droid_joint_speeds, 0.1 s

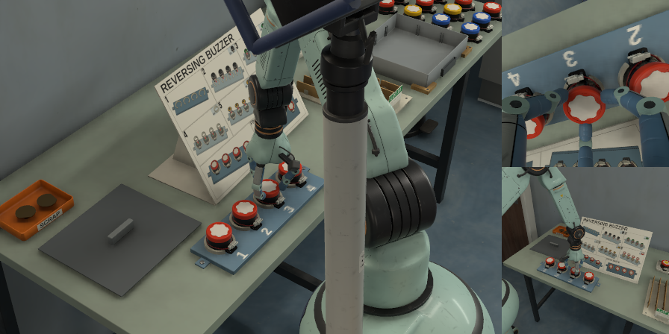R joints 30 38 116 7 22 -78, 370 -226 852, 0 0 -100, 75 66 0, 46, tips 0 -32 145, 26 15 145, -27 16 145. Torso joints 312. Base. Camera -401 899 1996, 46 -63 -62, -81 -59 1

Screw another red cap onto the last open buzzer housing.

[-0.02, 0.04, -0.03, 0.00, -0.01, 0.02, 0.81, 0.000, -0.273, 0.133, 0.304, 0.164, 0.207, -0.310, 0.185, 0.216, 0.000, 0.000, 0.000, 0.00]
